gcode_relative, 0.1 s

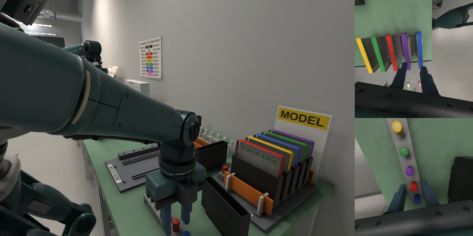R 313 -437 45, 0 0 -100, 100 0 0, 36. L 304 260 220, 0 0 -100, -95 31 1, 30. Base. Camera 149 -684 358, 53 80 -28, 84 -55 1

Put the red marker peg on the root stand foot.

T1 G91 G1 X0.0 Y-0.1 Z-1.9 A0.0 B0.0 C0.0 S29.5
